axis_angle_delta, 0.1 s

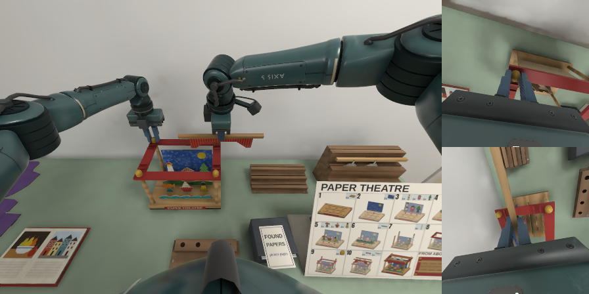R 535 0 306, 28 0 -96, -96 -1 -28, 11. L 632 265 212, 0 0 -100, 1 -100 0, 19. Base. Head 0 41. Camera 113 0 625, 75 0 -66, 0 -100 0

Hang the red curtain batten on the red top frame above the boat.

right position: 0.0 0.0 0.0; gripper: 0.0
left position: 0.0 0.0 -0.4; gripper: 0.0
